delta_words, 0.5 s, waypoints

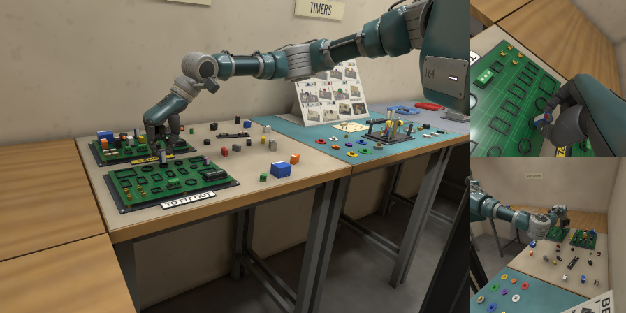R -162 271 676, 0 100 0, -85 0 -53, 4, tips 15 34 124, 15 61 125, 7 45 63, -10 43 56, -22 42 51. Base. Camera 1178, 2 38 93, 100 -5 0

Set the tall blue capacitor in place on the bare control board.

R right 2 down 5 tipnear 1 cw 3 tipleft 2 close 4t501514495i502487496m500500500r500500500l500500500 B500500500
